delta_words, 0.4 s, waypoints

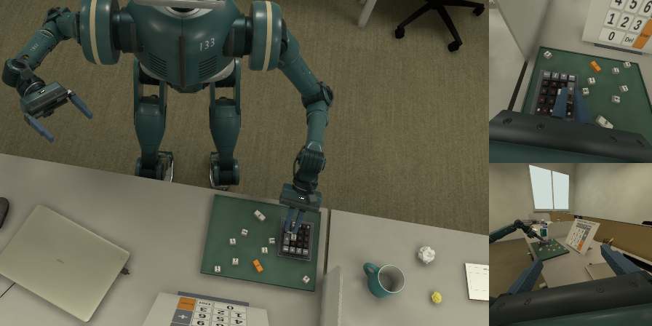R -350 1101 599, 74 7 -67, -64 -25 -73, 110. L 252 1295 403, -17 71 -68, -97 0 24, 14. Base. Camera 2117, 8 90 42, 100 -9 0

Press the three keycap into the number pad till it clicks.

R right 0 L right 15 down 7 away 3 ccw 5 close 4 B500500500
